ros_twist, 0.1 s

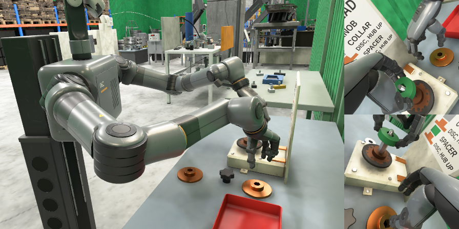R 624 -118 91, 1 1 -100, 76 65 1, 55, tips 16 10 123, 27 82 124, 6 83 124, -13 41 67. L 625 28 150, -1 -1 -100, -77 64 0, 43, tips 16 -16 124, 26 -75 124, 6 -75 124, -13 -40 60. Base. Camera 416 -821 501, -8 94 -34, 100 7 -4

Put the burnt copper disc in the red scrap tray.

right_twist: {linear: {x: 0.026, y: 0.081, z: 0.059}, angular: {x: 0.00, y: 0.00, z: 0.00}}
right_gripper: {position: 0.056}
right_thumb: {thumb_x: 0.000, thumb_y: 0.000, thumb_z: 0.000}
right_index: {index_x: 0.000, index_y: 0.000, index_z: 0.000}
right_middle: {middle_x: 0.000, middle_y: 0.000, middle_z: 0.000}
right_ring: {ring_x: 0.000, ring_y: 0.000, ring_z: 0.000}
left_twist: {linear: {x: 0.004, y: 0.011, z: 0.133}, angular: {x: 0.00, y: 0.00, z: 0.00}}
left_gripper: {position: 0.028}
left_thumb: {thumb_x: 0.000, thumb_y: 0.000, thumb_z: 0.000}
left_index: {index_x: 0.000, index_y: 0.000, index_z: 0.000}
left_middle: {middle_x: 0.000, middle_y: 0.000, middle_z: 0.000}
left_ring: {ring_x: 0.000, ring_y: 0.000, ring_z: 0.000}
cmd_vel: {linear: {x: 0.000, y: 0.000}, angular: {z: 0.00}}
